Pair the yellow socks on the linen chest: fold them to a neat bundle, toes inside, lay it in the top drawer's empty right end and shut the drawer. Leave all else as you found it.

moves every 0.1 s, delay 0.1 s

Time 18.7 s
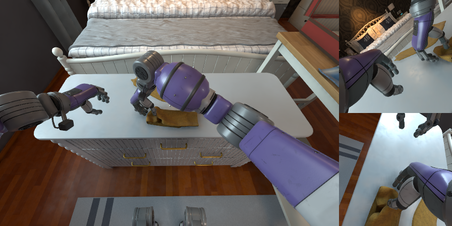C556 R478614324535593488412537531035t515521625i521572625m504572625r488572622e543571285 L436599322509597524468526409032t515476624i521430625m504430625r488429622e375539234 E500556

R496479504501501501500
R501482511502502503500
R506487520502503506500
R513494529503505508500
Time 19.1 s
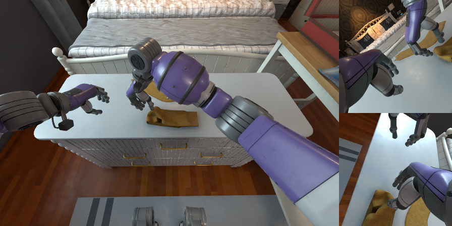C556 R476605326533594489412535532035t515521625i521572625m504572625r488572622e542568287 L436599322509597524468526409032t515476624i521430625m504430625r488429622e375539234 E500556

R517499536505506510500
R520502540506506512500
R522502542506506513500
R521502539506506511500
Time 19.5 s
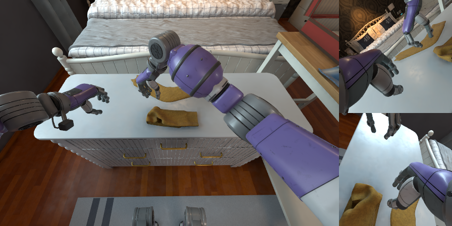C556 R482604340518598492411520541035t515522625i521572625m504572625r488572622e548568287 L436599322509597524468526409032t515476624i521430625m504430625r488429622e375539234 E500556

R518503534505505510500
R514503527504504508500
R509502517503503505500
R505500509502502503500
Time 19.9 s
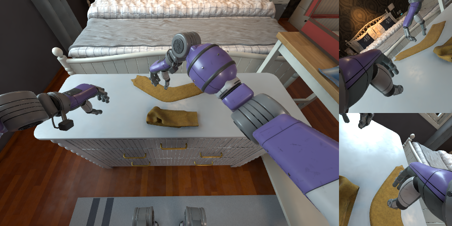C556 R490605356503600498413503549035t515522625i521572625m504572625r488572622e552568287 L436599322509597524468526409032t515476624i521430625m504430625r488429622e375539234 E500556

R502500504
R500500501500500500500
hold
R500500499
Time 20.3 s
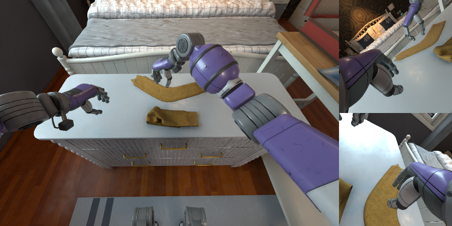C556 R491605358500600500414500550035t515522625i521572625m504572625r488572622e552567287 L436599322509597524468526409032t515476624i521430625m504430625r488429622e375539234 E500556

R500502499
R499505499
R498509498
R498513498500499500500
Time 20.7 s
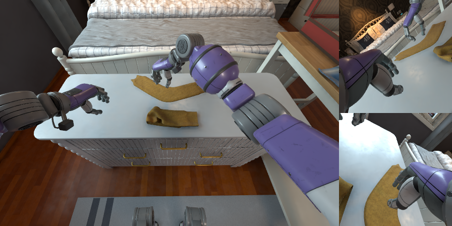C556 R491606358500600500413500550035t515522625i521572625m504572625r488572622e552568287 L436599322509597524468526409032t515476624i521430625m504430625r488429622e375539234 E500556

R498517498
R497518498
R498517498
R499514499
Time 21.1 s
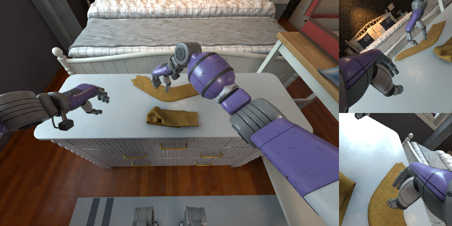C556 R490613357500600500413500549035t515522625i521572625m504572625r488572622e551570286 L436599322509597524468526409032t515476624i521430625m504430625r488429622e375539234 E500556

R500511499
R500506500
R500503500
hold
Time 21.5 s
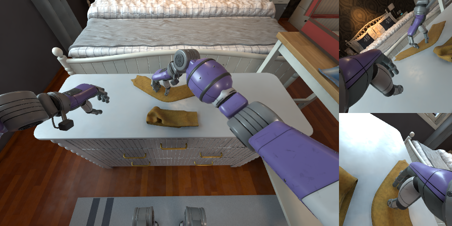C556 R489618357500600500413500549035t515522625i521572625m504572625r488572622e550572285 L436599322509597524468526409032t515476624i521430625m504430625r488429622e375539234 E500556

hold
R500501500t500506500i500497501m500495500r500495500
R500502500
R500503500i500496500m500495500r500495500
Rt500506500i500494500m500494500r500495500
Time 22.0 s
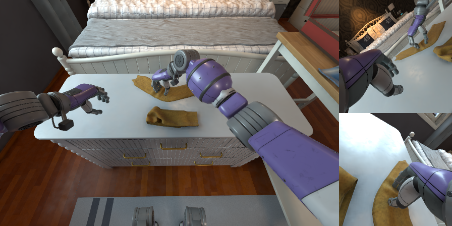C556 R489618357500600500413500549028t515525625i521569626m504568625r488568622e550572285 L436599322509597524468526409032t515476624i521430625m504430625r488429622e375539234 E500556

R501504500t500506500i500494500r500495500
Ri500495500m500494500r500495500
Rt500507500i500494500m500494500r500495500
Rt500507500i500494500m500494500r500495500
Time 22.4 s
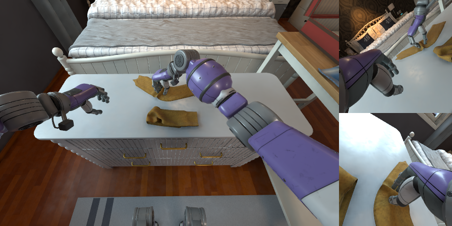C556 R489618357500600500413500549018t515530625i521563626m504562626r488562622e550572285 L436599322509597524468526409032t515476624i521430625m504430625r488429622e375539234 E500556

Ri500494500m500494500r500495500
Rt500508499i500494500m500494500r500495500
R500503500t500508499i500494500m500494500r500495500
Rt500508499i500494499m500494499r500495500
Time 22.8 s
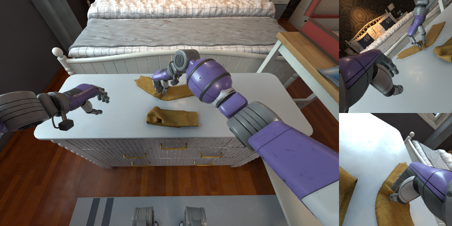C556 R489618357500600500413500549004t515536625i521556626m504555626r488556622e550572285 L436599322509597524468526409032t515476624i521430625m504430625r488429622e375539234 E500556

Rt500507499i500493499m500494499r500495500
R501504499t500504499i500493498m500493499r500495500
Rt500503499r500495500
Rt501517494i499491496m501495497r500496500
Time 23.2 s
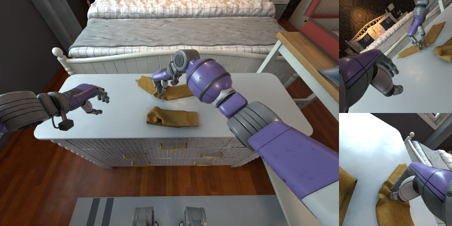C556 R489618357500600500413500549000t515537626i521552626m503550627r487550622e550572285 L436599322509597524468526409032t515476624i521430625m504430625r488429622e375539234 E500556

Rt503530488i499485494m502492495
Rt505539481i498479490m502489493
Ri497479490
Ri495480490m500489494
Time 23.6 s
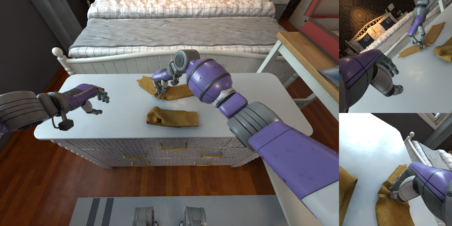C556 R489618357500600500413500549000t516540625i523552626m505551626r487547622e550572285 L436599322509597524468526409032t515476624i521430625m504430625r488429622e375539234 E500556

Ri496479490
hold
hold
hold
R500499500
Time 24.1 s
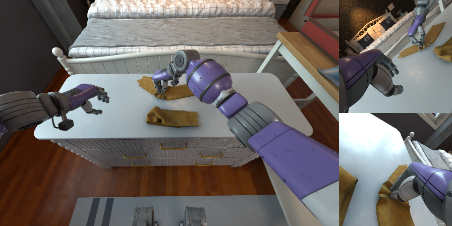C556 R489618357500600500413500549000t515540625i522552626m503550625r487547622e550572285 L436599322509597524468526409032t515476624i521430625m504430625r488429622e375539234 E500556

R500497500
R501490500
R502481499500499500500
R502471499
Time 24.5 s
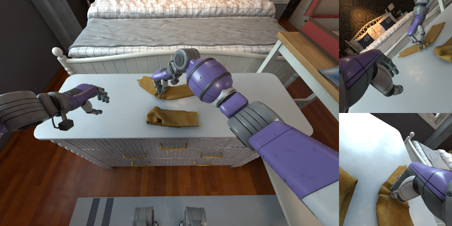C556 R490616357500600500413500549000t515541625i522552626m503550625r487547622e551571285 L436599322509597524468526409032t515476624i521430625m504430625r488429622e375539234 E500556

R503464498500499500500
R504457496500498500500
R505452495
R507449493499497500500
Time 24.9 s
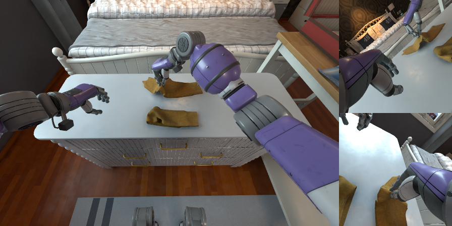C556 R491598355500600501412500547000t515541625i522552626m503550625r487547622e555566288 L436599322509597524468526409032t515476624i521430625m504430625r488429622e375539234 E500556

R509446491499496500500
R511449489500495500500
R513451486500495500500
R518456482499494499500
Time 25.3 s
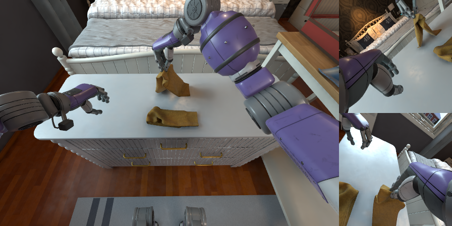C556 R495578352500600500410500543000t515541625i522552626m503550625r487547622e558560291 L436599322509597524468526409032t515476624i521430625m504430625r488429622e375539234 E500556

R522463478499494500500
R526471474500494500500
R529480470499495500500
R532489466499495500500
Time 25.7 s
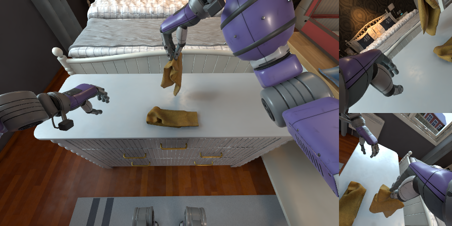C556 R504562343500600501406500535000t515541625i522552626m503550625r487547622e566556291 L436599322509597524468526409032t515476624i521430625m504430625r488429622e375539234 E500556

R536495463499496500500e537507483
R537500462499496500500e546502478
R538502461499496500500e546502473
R535503463499497500500
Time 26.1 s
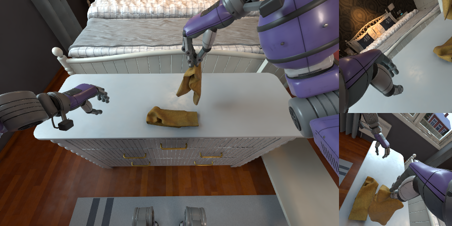C556 R519558327500600501404500529000t515541625i522552626m503550625r487547622e582558284 L436599322509597524468526409032t515476624i521430625m504430625r488429622e375539234 E500556

R532503467499497500500
R527503473499497500500
R521502479e524497479
R514502485499499500500e521493483
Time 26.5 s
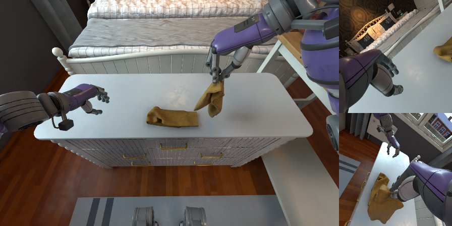C556 R532559313500600501403500524000t515541625i522552626m503550625r487547622e596560272 L436599322509597524468526409032t515476624i521430625m504430625r488429622e375539234 E500556

R509501491499499500500e514493489
R504501496e507496495
hold
hold
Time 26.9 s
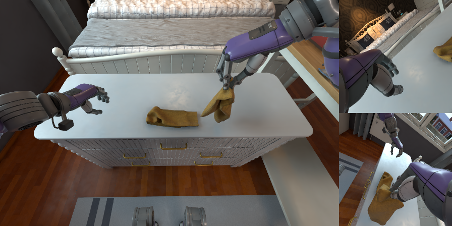C556 R537560308500600500403500523000t515541625i522552626m503550625r487547622e603557267 L436599322509597524468526409032t515476624i521430625m504430625r488429622e375539234 E500556

hold
R500500500
hold
hold
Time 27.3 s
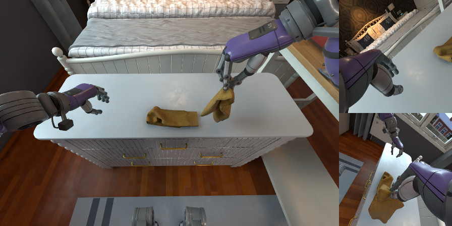C556 R537559308500600500403500523000t515541625i522552626m503550625r487547622e603557267 L436599322509597524468526409032t515476624i521430625m504430625r488429622e375539234 E500556

hold
hold
hold
hold
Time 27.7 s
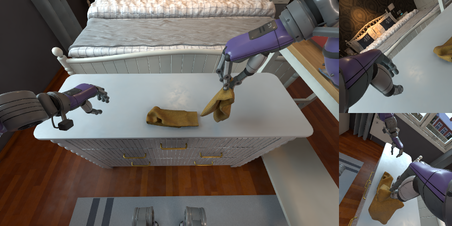C556 R537559308500600500403500523000t515541625i522552626m503550625r487547622e603557267 L436599322509597524468526409032t515476624i521430625m504430625r488429622e375539234 E500556

hold
hold
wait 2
R497502501
R493505502499500499500
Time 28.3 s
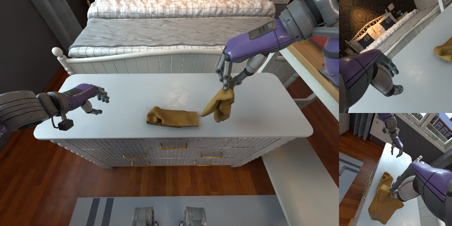C556 R537559308500600500403500523000t515541625i522552626m503550625r487547622e603557267 L436599322509597524468526409032t515476624i521430625m504430625r488429622e375539234 E500556

R488509503499500497500
R482512504499500496500
R475517505499500495500
R470521507499500494500
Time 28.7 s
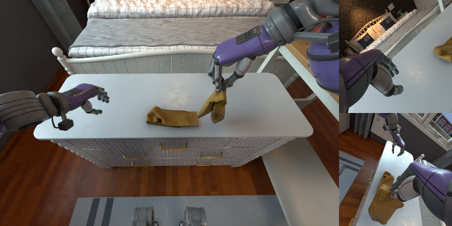C556 R531564310505600498403505523000t515541625i522552626m503550625r487547622e597559272 L436599322509597524468526409032t515476624i521430625m504430625r488429622e375539234 E500556

R466523508499500493500
R463526509498500493500t505535482
R461527509498500493500
R462527509498501493500
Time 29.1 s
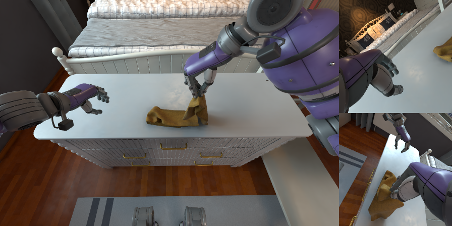C556 R518573313514599496404515523000t515541625i522553626m503550625r487547622e587561279 L436599322508597524468526409032t515476624i521430625m504430625r488429622e375539234 E500556

R464526508499501493500
R465526508499501494500
R467527508499501495500
R469527507500502496500
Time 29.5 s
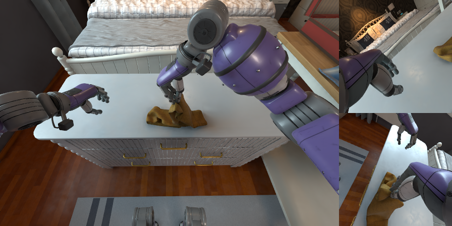C556 R502585316525597493406526523000t515541625i522553626m502550625r487547622e572564285 L436599322508597524468526409032t515476624i521430625m504430625r488429622e375539234 E500556

R470527507500503497500
R472526507500503497500
R472526507499503497500
R472526507499503498500
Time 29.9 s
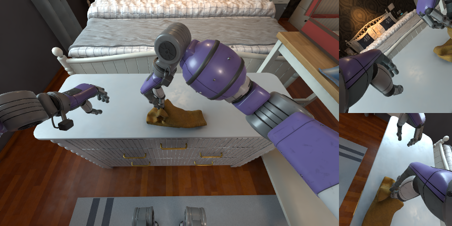C556 R489597319530595490409532526000t515542625i522553626m502550625r487547622e559566287 L436599322508597524468526409032t515476624i521430625m504430625r488429622e375539234 E500556

R475524506500502498500
R478522505500502498500
R481518504500502498500
R485514504
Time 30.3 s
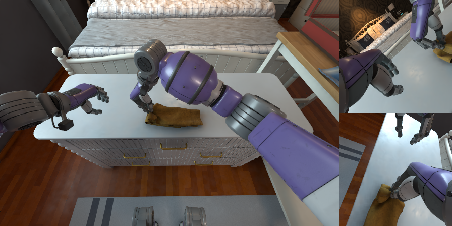C556 R479607322534593488411536529000t515542625i522553626m502550625r487547622e547567287 L436599322508597524468526409032t515476624i521430625m504430625r488429622e375539234 E500556

R490509503500501499500
R493506502
hold
hold
